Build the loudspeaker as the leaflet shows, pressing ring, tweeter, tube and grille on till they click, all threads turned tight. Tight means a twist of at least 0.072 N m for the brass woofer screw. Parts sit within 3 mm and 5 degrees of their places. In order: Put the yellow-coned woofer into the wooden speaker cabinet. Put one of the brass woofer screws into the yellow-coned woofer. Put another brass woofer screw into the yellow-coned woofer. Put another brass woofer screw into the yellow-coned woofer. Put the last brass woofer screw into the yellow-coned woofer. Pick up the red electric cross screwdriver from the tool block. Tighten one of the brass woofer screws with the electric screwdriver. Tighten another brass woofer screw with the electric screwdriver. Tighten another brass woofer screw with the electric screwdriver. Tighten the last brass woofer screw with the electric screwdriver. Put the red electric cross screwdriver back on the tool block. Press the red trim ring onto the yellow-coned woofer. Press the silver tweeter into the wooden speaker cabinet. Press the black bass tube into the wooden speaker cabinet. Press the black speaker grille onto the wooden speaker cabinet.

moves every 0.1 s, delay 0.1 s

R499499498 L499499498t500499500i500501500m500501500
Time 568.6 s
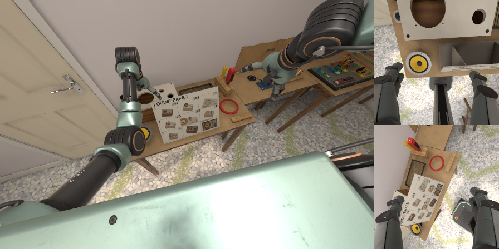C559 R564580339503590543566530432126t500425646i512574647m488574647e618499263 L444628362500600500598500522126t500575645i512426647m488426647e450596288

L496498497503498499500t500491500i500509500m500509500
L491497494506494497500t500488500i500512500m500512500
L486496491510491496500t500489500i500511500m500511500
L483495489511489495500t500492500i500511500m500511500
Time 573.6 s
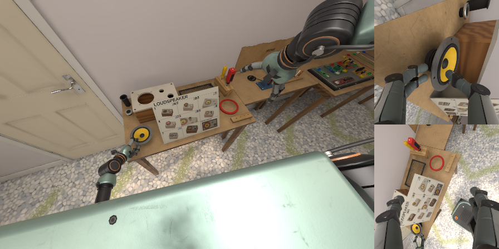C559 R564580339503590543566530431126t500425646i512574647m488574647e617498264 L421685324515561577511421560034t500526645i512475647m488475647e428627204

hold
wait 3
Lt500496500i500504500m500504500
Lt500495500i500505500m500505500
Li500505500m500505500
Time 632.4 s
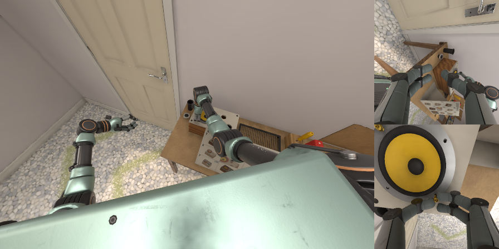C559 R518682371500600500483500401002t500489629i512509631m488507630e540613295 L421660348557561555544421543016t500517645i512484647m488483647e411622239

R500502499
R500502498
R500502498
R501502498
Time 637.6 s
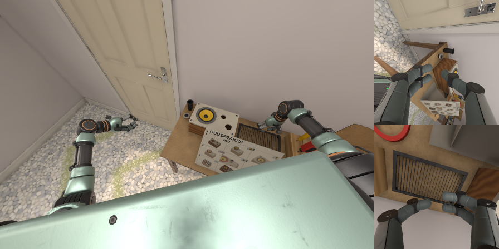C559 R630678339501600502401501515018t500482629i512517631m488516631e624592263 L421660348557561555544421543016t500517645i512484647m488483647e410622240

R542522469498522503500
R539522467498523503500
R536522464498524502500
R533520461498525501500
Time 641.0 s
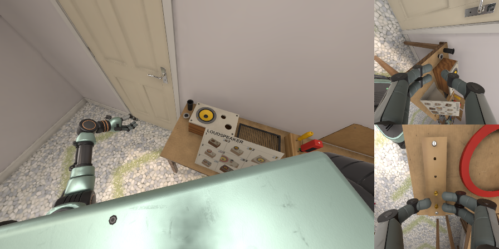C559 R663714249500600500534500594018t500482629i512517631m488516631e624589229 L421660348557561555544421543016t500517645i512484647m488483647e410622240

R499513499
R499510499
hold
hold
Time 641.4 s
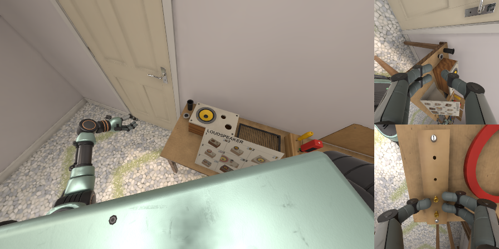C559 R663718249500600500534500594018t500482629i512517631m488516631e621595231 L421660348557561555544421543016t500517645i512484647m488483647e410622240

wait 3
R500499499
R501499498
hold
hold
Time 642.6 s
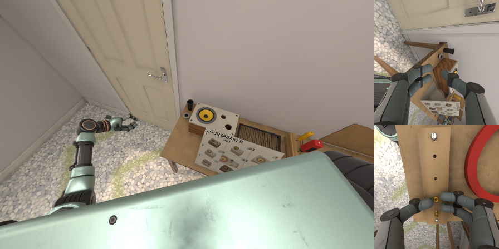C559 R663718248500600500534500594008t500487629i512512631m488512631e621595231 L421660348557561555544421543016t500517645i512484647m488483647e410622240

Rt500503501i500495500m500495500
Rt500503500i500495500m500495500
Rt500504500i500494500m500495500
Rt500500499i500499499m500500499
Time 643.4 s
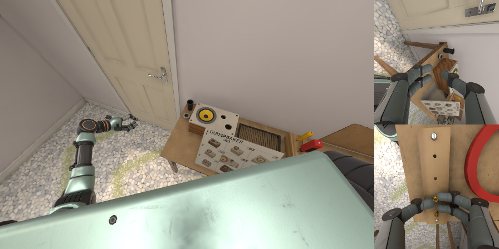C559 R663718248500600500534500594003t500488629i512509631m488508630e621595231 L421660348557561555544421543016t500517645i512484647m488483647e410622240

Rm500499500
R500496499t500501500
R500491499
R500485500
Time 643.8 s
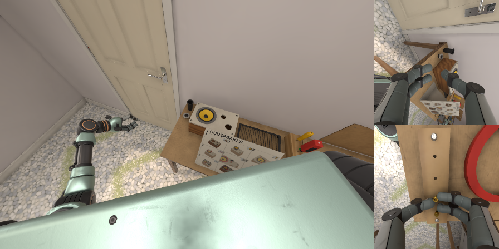C559 R663716248500600500534500594003t500488629i512509631m488507630e622593230 L421660348557561555544421543016t500517645i512484647m488483647e410622240

R500481502
R499479510501497501500
R498478524502493502500
R498479537503489504500
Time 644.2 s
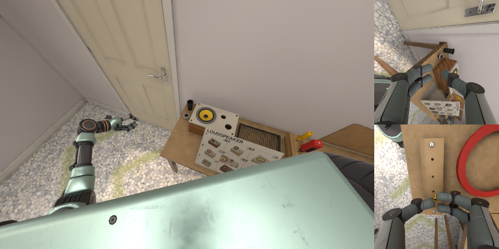C559 R663709253499600501530499595002t500488630i512509631m488507630e628583231 L421660348557561555544421543016t500517645i512484647m488483647e410622241

R498480547504487505500
R498483550504486505500
R497485552504485505500
R496485551503485505500
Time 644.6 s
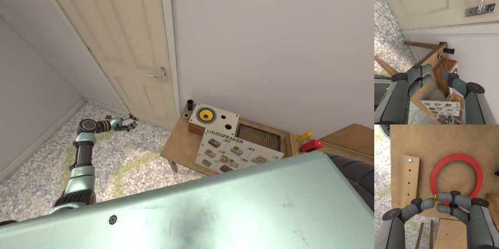C559 R662702274491599505510496599002t500488630i512509631m488507630e631580240 L421660348557561555544421543016t500517645i512484647m488483647e410622240

R495484551503485505500
R493483551502485505500
R490482551501485505500
R486481549500485504500
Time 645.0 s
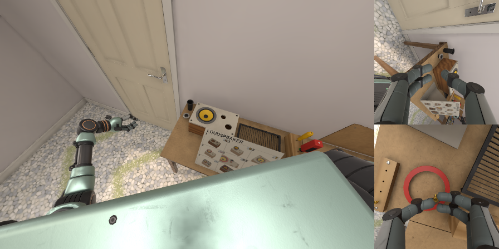C559 R659695296483598505488493599002t500488630i512509631m488507630e630584250 L421660348557561555544421543016t500517645i512484647m488483647e410622240

R483480546499485503500
R478478544498484503500
R473475542497484503500
R467476538497486501500
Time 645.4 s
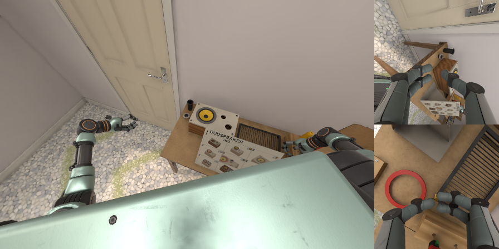C559 R649685317478597496464495593002t500488630i512509631m488507630e628587259 L421660348557561555544421543016t500517645i512484647m488483647e410622240

R462479533498487500500
R456482528499488499500
R453485525499489499500
R452487522500490499500
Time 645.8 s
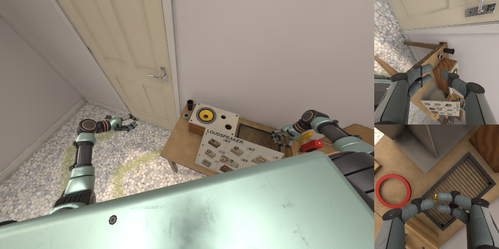C559 R633679328480598491450498586002t500488630i512509631m488507630e626589263 L421660348557561555544421543016t500517645i512484647m488483647e410622240

R450488521501491499500
R450489519501491498500
R449490519501491498500
R448490518501492498500
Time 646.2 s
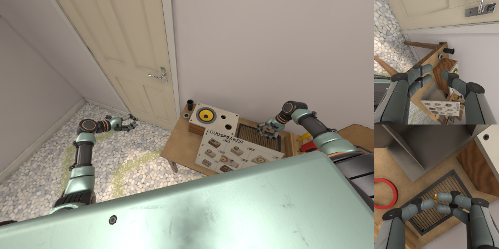C559 R609674338485598489437499578002t500488630i512509631m488507630e620597266 L421660348557561555544421543016t500517645i512484647m488483647e410622240

R447491517501492498500
R447491516501492498500
R447492516501492499500
R447492516502492499500
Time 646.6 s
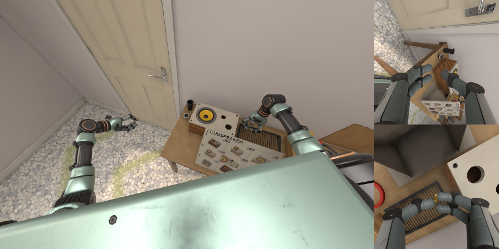C559 R590671344488599489430499571002t500488630i512509631m488507630e606609271 L421660348557561555544421543016t500517645i512484647m488483647e411622240

R447493515502492498500
R449493514502492498500
R452494513502493498500
R458494511502494498500
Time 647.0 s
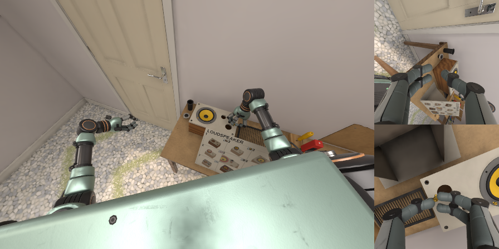C559 R569669351492599491422500563002t500488630i512509631m488507630e587618278 L421660348557561555544421543016t500517645i512484647m488483647e411622239

R469496507501496499500
R481497504501498500500
R493499501501499500500
hold
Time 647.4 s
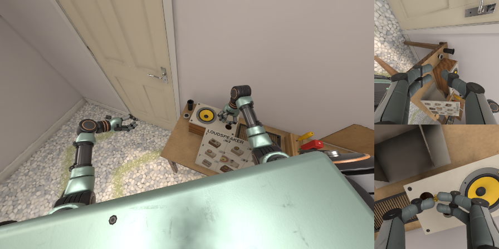C559 R560668353494599492420500560002t500488630i512509631m488507630e578621280 L421660348557561555544421543016t500517645i512484647m488483647e411622239

hold
hold
R500499499
B501500500
B509499500
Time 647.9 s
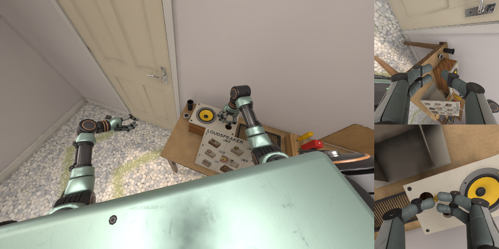C559 R560668353494599492420500560002t500488630i512509631m488507630e578621280 L421660348557561555544421543016t500517645i512484647m488483647e411622240

B522497501
B536495501
R500502505499500500500 B544494501
B544494501
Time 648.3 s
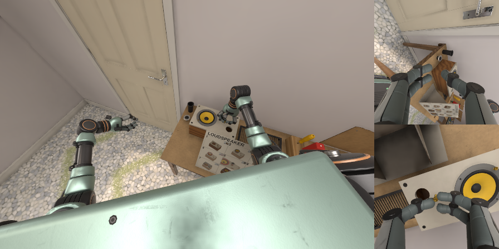C559 R560668355494600493420499560002t500488630i512509631m488507630e577621283 L421660349557561555544421542016t500517645i512484647m488483647e411622242

B535495502
B520497501
hold
hold
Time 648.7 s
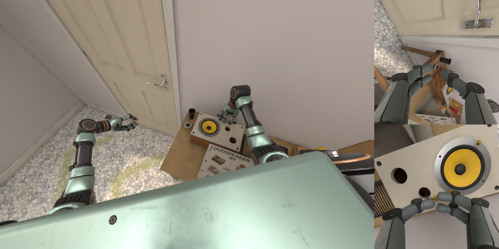C560 R560669351494599491420500560002t500488630i512509631m488507630e579620275 L421661345557562554544421543016t500517645i512484647m488483647e411622234

hold
hold
hold
hold
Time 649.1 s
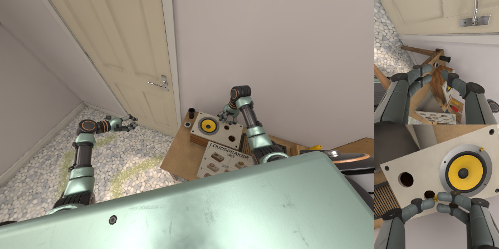C559 R560667354494599492420499560002t500488630i512509631m488507630e577621283 L421660349557561555544421542016t500517645i512484647m488483647e411622242

hold
hold
hold
hold
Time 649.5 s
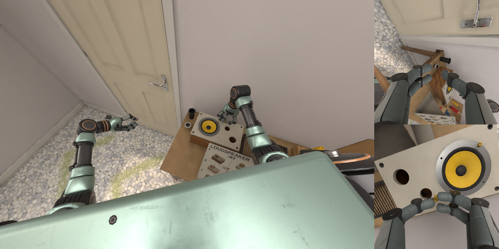C559 R560668353494599492420500560002t500488630i512509631m488507630e578621279 L421660347557561554544421543016t500517645i512484647m488483647e411622238

hold
hold
hold
hold
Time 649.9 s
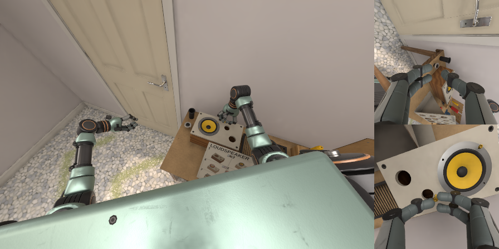C559 R560668354494599492420500560002t500488630i512509631m488507630e577621280 L421660348557561555544421543016t500517645i512484647m488483647e411622240

R500499498 L501499498
hold
hold
hold
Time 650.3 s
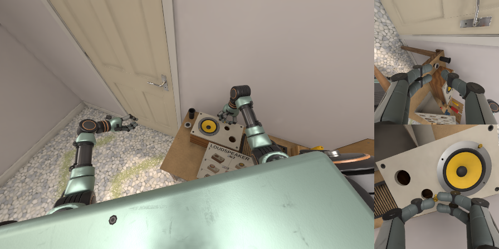C559 R560668353494599492420500560002t500488630i512509631m488507630e577621280 L421660348557561555544421543016t500517645i512484647m488483647e411622240

R493501505500495500500
R484504510501489500500
R474507515502482499500
R466509520503477498500
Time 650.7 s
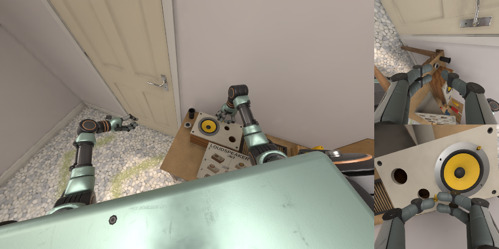C559 R555670356495600492414499551002t500488630i512509631m488507630e569621284 L421660348557561555544421543016t500517645i512484647m488483647e411622240

R461509523504475498500
R459510524505474499500
R461509522505476499500
R466507520505479499500
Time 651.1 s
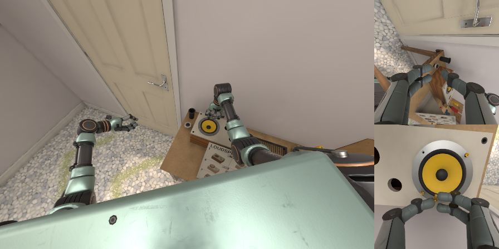C559 R539674366499600496401500517002t500488630i512509631m488507630e553618291 L421660348557561555544421543016t500517645i512484647m488483647e411622239

R477509514503486499500
R488511507502492500500
R496507502
hold
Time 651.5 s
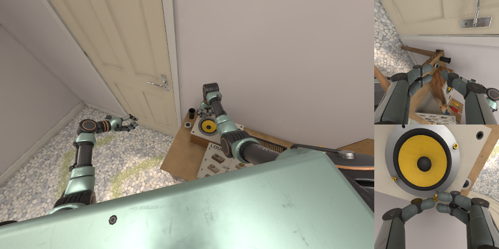C559 R530679372500600500400500498002t500488630i512509631m488507630e548615294 L421660348557561555544421543016t500517645i512484647m488483647e411622239

R501499499
hold
L500499499
hold
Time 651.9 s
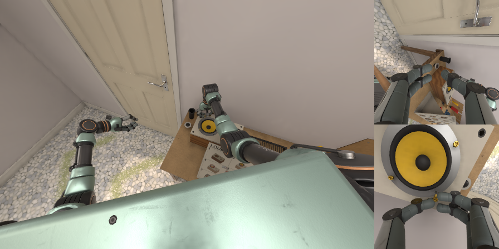C559 R530679372500600500400500498002t500488630i512509631m488507630e548615294 L421660348557561555544421543016t500517645i512484647m488483647e411622239

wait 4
R502499499
hold
hold
hold
R500502500
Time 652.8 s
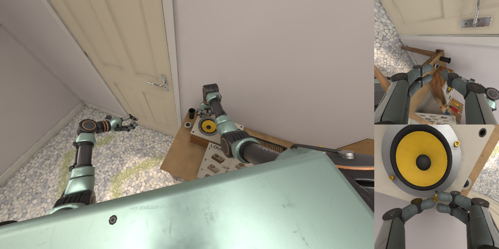C559 R531679372500600500400500498002t500488630i512509631m488507630e548615294 L421660348557561555544421543016t500517645i512484647m488483647e411622239

R500505500
R500506499500499500500
R501505499
R501502499
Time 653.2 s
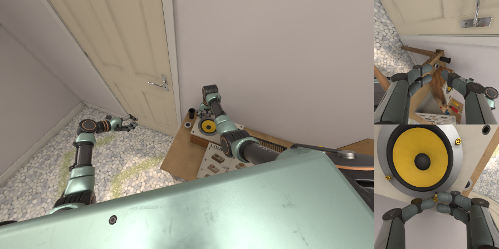C559 R531681372500600500400500497002t500488630i512509631m488507630e548615295 L421660348557561555544421543016t500517645i512484647m488483647e411622239

R501500499
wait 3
R500500499
R500502498
R500502498
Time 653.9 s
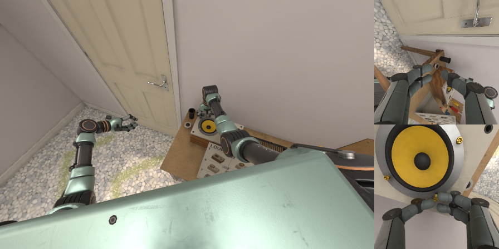C559 R531682372500600500400500497002t500488630i512509631m488507630e548614295 L421660348557561555544421543016t500517645i512484647m488483647e411622239

R500502498
R500502499
R500502499
R500502499
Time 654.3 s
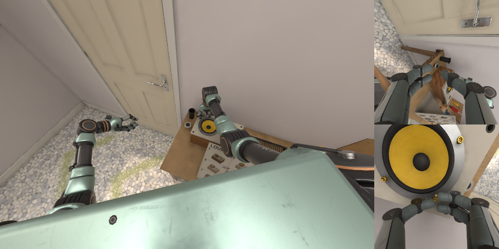C559 R530683372500600500400500497002t500488630i512509631m488507630e547614295 L421660348557561555544421543016t500517645i512484647m488483647e411622239

R500502499
R500503499
R500503499
hold
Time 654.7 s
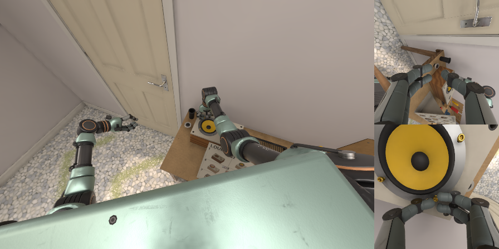C559 R530685372500600500400500497002t500488629i512509631m488507630e547614295 L421660348557561555544421543016t500517645i512484647m488483647e411622239

hold
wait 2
Ri500500501
Rt500498500i500502500m500502500
Rt500497500i500503500m500503500
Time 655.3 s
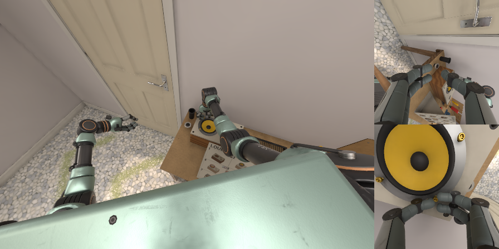C559 R530685372500600500400500497002t500489629i512509630m488507630e547614295 L421660348557561555544421543016t500517645i512484647m488483647e411622239

Rt500495500i500505500m500505500
Rt500494500i500507500m500507500
Rt500494500i500507500m500506500
Rt500495501i500506501
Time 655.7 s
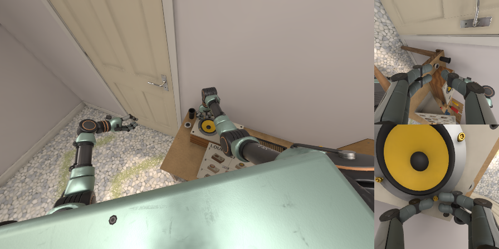C559 R530685372500600500400500497012t500484629i512514630m488512630e547614295 L421660348557561555544421543016t500517645i512484647m488483647e411622239

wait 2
Rm500501500
hold
Rt500501501i500500501
Rt500502500
Ri500499500m500499500
R501496499
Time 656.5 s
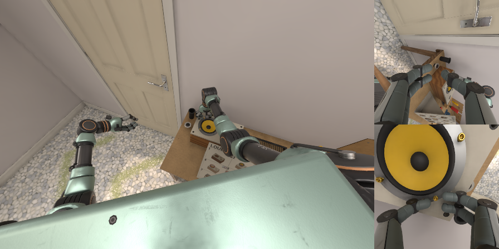C559 R530685372500600500400500497018t500482629i512517630m488516630e547614295 L421660348557561555544421543016t500517645i512484647m488483647e411622239

R501490499
R503482498501501500500m500501500
R505477495
R515477489501504499500
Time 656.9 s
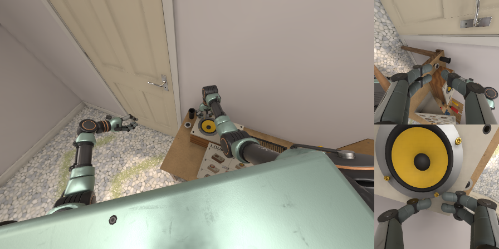C559 R531677371500600501400500499017t500482629i512517630m488516630e548616293 L421660348557561555544421543016t500517645i512484647m488483647e411622239

R529480482502509497500
R541485475502513496500
R545489472503514497500
R548491470503514497500
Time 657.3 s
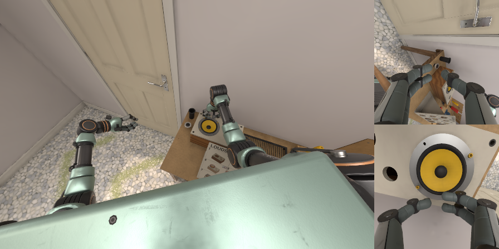C559 R548672361505600505402505517017t500482629i512517630m488516630e559622282 L421660348557561555544421543016t500517645i512484647m488483647e411622239

R547493470503514497500
R548494471504514496500
R548496472504514497500
R548497472503515499500
